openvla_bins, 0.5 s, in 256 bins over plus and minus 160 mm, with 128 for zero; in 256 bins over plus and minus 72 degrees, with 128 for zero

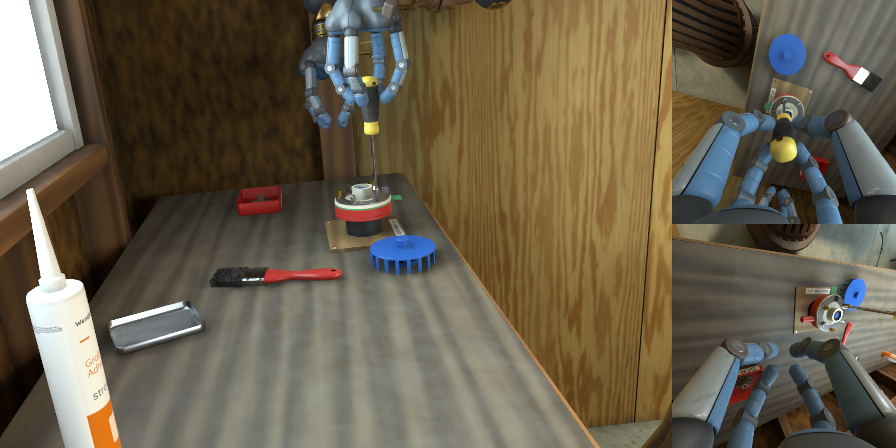R -5 -233 1418, 10 99 -11, -67 -1 -74, 30, tips 0 -25 179, 24 0 179, 0 25 179, -25 0 179. L 59 -234 1155, 9 94 32, -41 33 -85, 42, tips 0 31 179, 31 0 179, 0 -31 178, -31 0 179. Base. Camera 1383, -9 -94 -32

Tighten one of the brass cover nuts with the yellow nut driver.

128 128 128 128 128 128 39 128 128 128 128 128 128 128 128 128 128 128 128 128 127 128 120 41 98 54 128 128 128 128 128 128 128 128 128 128 128 128 128 128 128
